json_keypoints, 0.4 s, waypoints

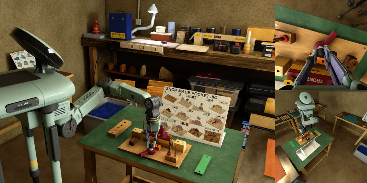R 589 -290 908, 0 0 -100, -54 84 0, 19. Base. Camera -328 -1102 1691, 66 66 -36, 72 -70 2
{"arm": {"points": [589.9, -289.8, 1027.9, 600.0, -306.4, 907.8, 578.8, -273.1, 907.9]}, "base": [0.0, 0.0, 0.000]}

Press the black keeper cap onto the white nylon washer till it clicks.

{"arm": {"points": [589.8, -289.8, 1020.4, 594.8, -298.3, 900.4, 583.9, -281.2, 900.4]}, "base": [0.0, 0.1, 0.000]}
